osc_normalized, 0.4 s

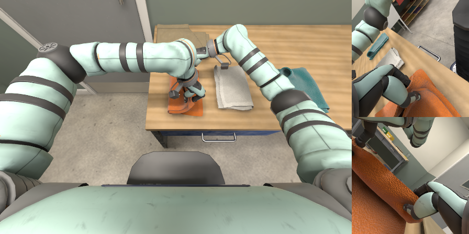R 558 -47 871, 0 38 -93, 0 93 38, 2, tips 15 37 102, 18 52 107, 2 50 106. L 391 -58 870, 0 25 -97, 0 97 25, 1, tips 14 -23 104, 18 -37 104, 4 -37 104. Base. Head 0 57. Camera 157 -1 1285, 37 0 -93, 0 -100 0

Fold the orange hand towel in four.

[0.000, -0.080, -0.098, 0.085, 0.002, -0.008, 1.00, 0.000, 0.000, 0.000, 0.000, 0.000, 0.000, 0.000, 0.000, 0.000, -0.004, -0.083, -0.096, 0.067, 0.000, -0.001, 1.00, 0.000, 0.000, 0.000, 0.000, 0.000, 0.000, 0.000, 0.000, 0.000, 0.000, 0.000, 0.000, 0.000, 0.000]
